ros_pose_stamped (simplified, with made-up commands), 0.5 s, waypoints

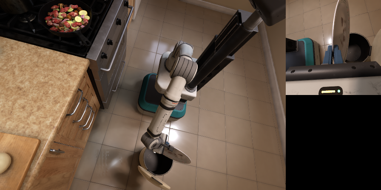R 27 577 668, -61 -12 -78, 6 98 -20, 4. Camera 278 715 1578, -4 -42 -91, -97 -21 14
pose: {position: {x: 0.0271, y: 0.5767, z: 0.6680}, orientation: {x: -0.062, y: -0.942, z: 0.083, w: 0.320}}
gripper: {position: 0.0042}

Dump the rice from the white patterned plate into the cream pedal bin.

pose: {position: {x: 0.0221, y: 0.5552, z: 0.6836}, orientation: {x: -0.015, y: -0.950, z: 0.022, w: 0.311}}
gripper: {position: 0.0004}
